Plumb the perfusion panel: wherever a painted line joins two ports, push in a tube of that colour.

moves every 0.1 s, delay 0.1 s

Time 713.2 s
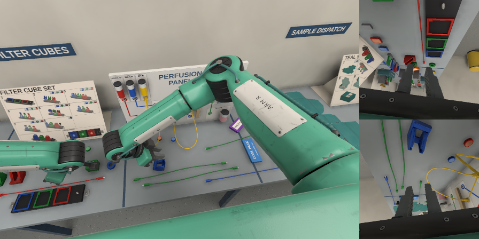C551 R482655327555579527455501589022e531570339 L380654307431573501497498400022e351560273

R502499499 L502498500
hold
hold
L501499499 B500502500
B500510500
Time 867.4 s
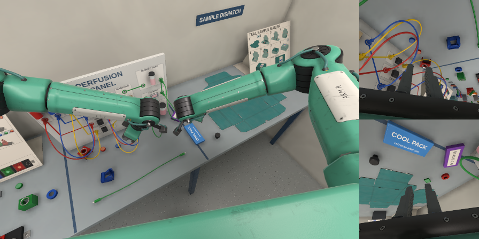C551 R514654370526582551412499547022e584565341 L439647336444582509486500401022e391560312

R488512469500514500500e476518503 L470517452500483501500
R488512469500515500500e475520502 L470518450499483501500
R487511470500515500500e476520501 L470518450499483500500
R487512469500514500500 L471518451500484500500
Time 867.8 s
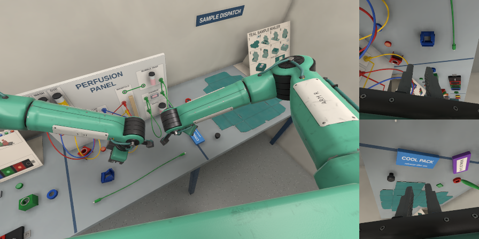C551 R510659359536582545422500563022e574574342 L428654318443582496507500400022e379566304

R488511470500514500500 L472518452500484500500
R489513471500514500500 L473519454500483500500
R490516474500514500500 L476521458500483500500
R492521479500514501500 L482524466499484500500
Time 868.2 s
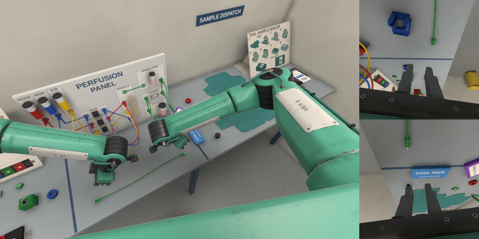C551 R505666346545582536439500579022e565583341 L416664297446582481533500406022e368572293

R496525485500513501500 L488527475499486500500
R499526491500510500500 L494528486500488500500
R501525496500507500500 L498526494500491500500
R501519498500504500500 L501519498500495500500
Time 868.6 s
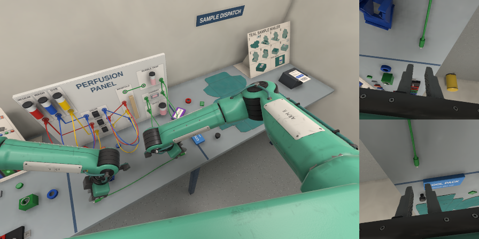C551 R504676343550582529450500587022e560592338 L413676292450582472548500412022e365580288

R501512499500502500500 L502511499
R501505499 L502505499
L501501499
hold
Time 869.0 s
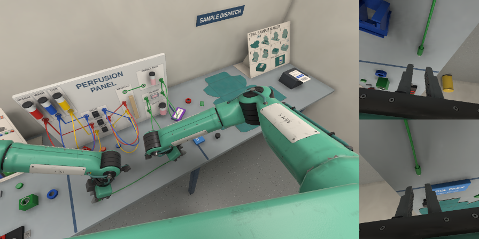C551 R504679343550582528451500587022e559594337 L413678292450582472548500413022e366582288

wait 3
R501499500 L502499500
L503499500
hold
hold
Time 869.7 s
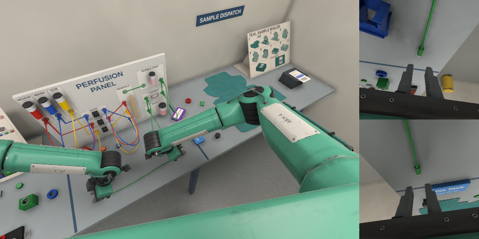C551 R504679343550582528451500587022e559594337 L414678292450582472548500412022e366582289

hold
R501504499500501501500 L501503500500500501500
R500510500 L500509500
R500517500500501500500 L500516500500501501500
R500521500500501500500 L501520500
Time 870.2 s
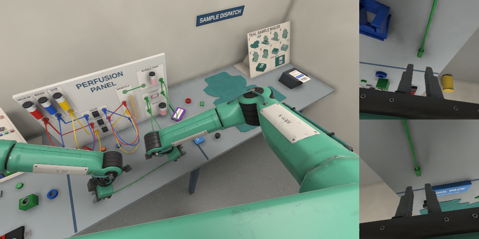C551 R503683343550582528452500588022e558596337 L413682293449582472548500412022e367584289

R500520500 L501519500e508508505
R500515500 L501515499
R501509499 L501509499
R501504499 L501504499
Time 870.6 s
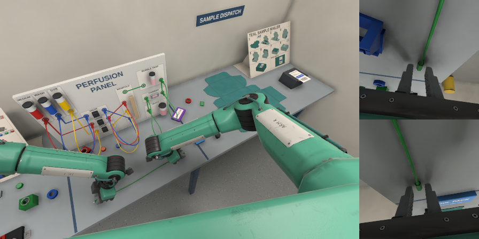C551 R503690343550582527452500588022e557600335 L414688293449582473548500412022e370588290

R501501499
L501500499
hold
hold
R501501499500500500478 L501499500500500500478
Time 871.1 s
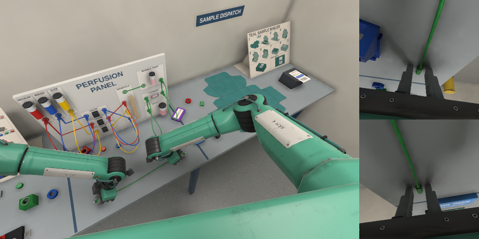C551 R503690343550582527452500588022e557600335 L413689293449582473548500412022e370588291

hold
hold
hold
hold
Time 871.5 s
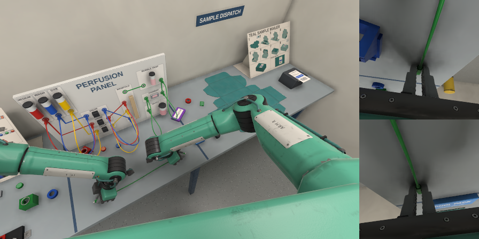C551 R503690343551582527452500588010e556600335 L413689293449582473548500412010e370588291

hold
R500497500 L501496499500501500500
R500492500 L501491500
R499483499501498501500 L502482501500503500500
R499474498500495501500 L503474502500505500500
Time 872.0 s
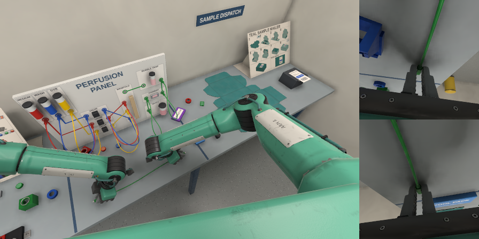C551 R503687343550582528451499587010e557598335 L414685293449582474546500411010e369586290

R499466500500491500500 L505467505500508500500
R499462503500488499500 L507463510500511500500
R499463508500485500500 L509462519500515501500
R501466514500482500500 L512464526500518501500
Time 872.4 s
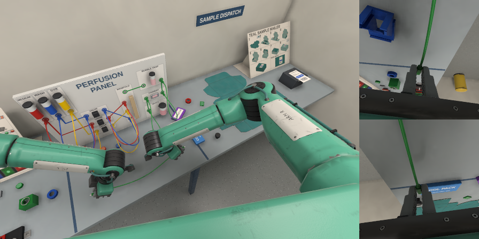C551 R502672345544582536437499578010e561587340 L416671298445582482531500405010e369577294

R503471519500481500500 L514468534500519501500
R503474522500480500500 L516472539500519500500
R502475524500480500500 L517474541500519500500
R501475524500480499500 L517474541500519500500e518476517
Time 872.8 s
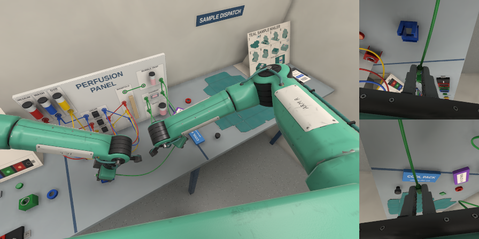C551 R503661354531582547418499557010e567575342 L422659314442582498504500400010e375568301

R501475523500481500500 L516475541501519500500e517475515
R500475522500481500500 L516475541501519500500
R498476521500481500500 L516475540500519500500
R497476521500481500500 L516475539500518500500
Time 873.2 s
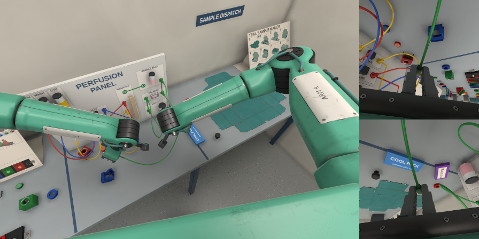C551 R502651364517583554405499531010e575564343 L429648331444581514476500403010e381558306

R496476520500481500500 L516477538501518500500
R495476518500482500500 L516477537501517500500
R494476517500483500500 L516477536500517500500
R493477516501483500500 L515478535500517500500
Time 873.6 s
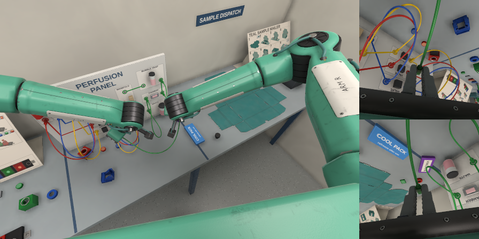C551 R500642372502583556400499505010e582554342 L435639347449581527452500412010e385550308

R493478516501483500500 L515478534501516500500
R492478514500484500500 L515479533501516500500
R492478513500484500500 L514480532500515500500
R491479512500485500500 L513481531500515500500
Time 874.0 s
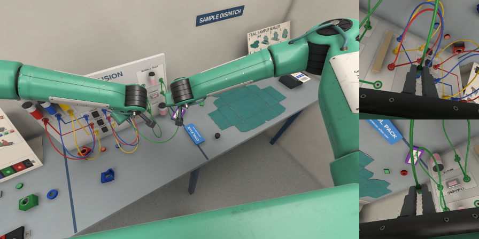C551 R496632379486582555403499478010e586548340 L442629364457581540431499427010e388544309

R490480512500485500500 L510485530500514500500
R490482511500486500500 L505490529501514499500
R489485512500487500500 L499496529501513499500
R489488513500489500500 L494501529501512500500
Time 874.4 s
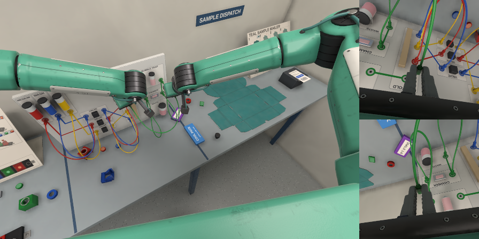C551 R491625385476582551409499459010e588543339 L443626377466581548418500442010e389542309

R489492512500491500500 L491505525500509500500
R491496511500494500500 L490506521500507500500
R493499509500497500500 L492504515e499504500
R496500506 L495501509501502500500e500501500
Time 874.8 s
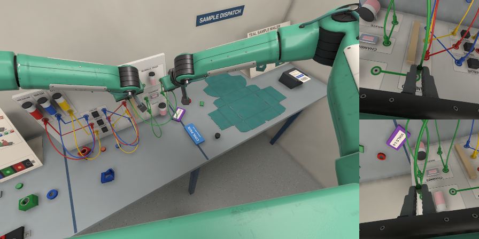C551 R488624390472583549412498452010e586542339 L440628385470581550414499449010e388544309

R498500502 L498499503e502500501
L499499500500501500500
hold
hold
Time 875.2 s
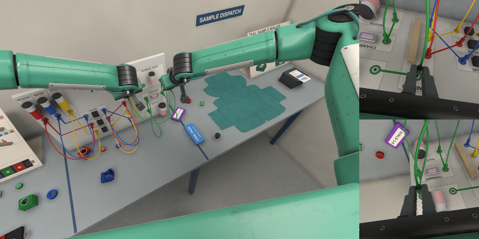C551 R487624390472583549412498452010e586542340 L439628386471581551413500450010e388543309

R500499499500499500500
hold
L500499498
hold
L500499498
